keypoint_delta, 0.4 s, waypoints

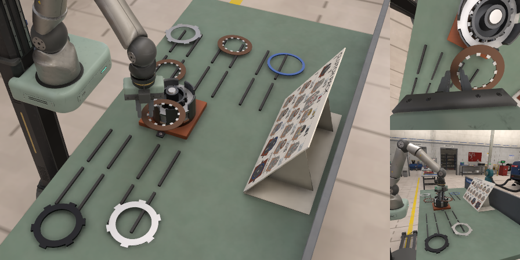R -162 1043 1064, -5 100 -1, 99 5 12, 22. Base. Camera 1178, -1 73 69, 100 1 0

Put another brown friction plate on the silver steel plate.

R518490584502500501487501499
